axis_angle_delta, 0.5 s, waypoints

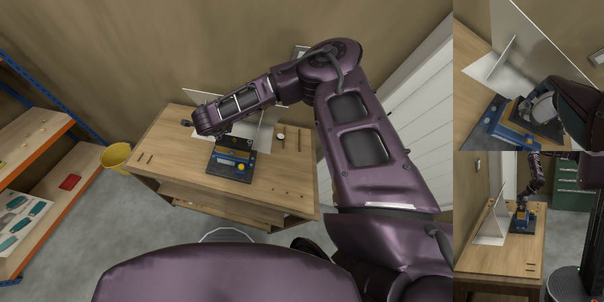R 487 26 196, 0 1 -100, 92 -39 0, 5, tips 12 28 104, 14 53 105, 5 37 53, -9 36 47, -18 35 43. Base. Head 0 57. Camera 121 -1 654, 54 0 -84, 0 -100 0

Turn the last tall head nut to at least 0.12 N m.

position: 0.1 0.1 0.1; rotation: -0.02 0.00 -1.00 32.3; gripper: 0.9; thumb: 0.1 -0.3 0.0; index: 0.0 0.4 0.0; middle: 0.0 0.0 0.0; ring: 0.0 0.0 0.0; little: 0.0 0.0 0.0
base: 0.0 0.0 0.0
head: -0.1 0.0
